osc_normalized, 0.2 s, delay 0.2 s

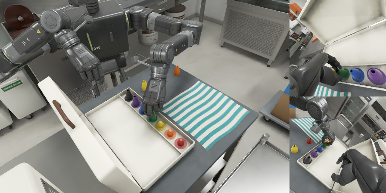R 470 -97 1081, 0 0 -100, 90 43 0, 21, tips 15 22 124, 15 72 125, 6 43 74, -10 40 66, -21 39 59. L 594 62 949, 6 -2 -100, -73 68 -5, 13, tips 15 -32 125, 23 -60 126, 6 -60 126, -10 -43 56, -22 -42 51. Base. Camera 1027 -93 1508, -67 21 -72, 37 92 -8

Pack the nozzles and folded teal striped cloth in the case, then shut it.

[0.000, 0.000, 0.000, 0.000, 0.000, 0.000, 0.56, 0.000, 0.000, 0.000, 0.000, 0.000, 0.000, 0.000, 0.000, 0.000, 0.000, 0.000, 0.000, 0.000, 0.000, 0.000, 0.001, 0.001, 0.031, 0.000, 0.000, 0.000, 0.69, 0.003, 0.042, 0.010, 0.002, -0.020, 0.006, 0.000, -0.032, 0.012, 0.000, 0.000, 0.000, 0.000, 0.000, 0.000, 0.000, 0.000, 0.000]
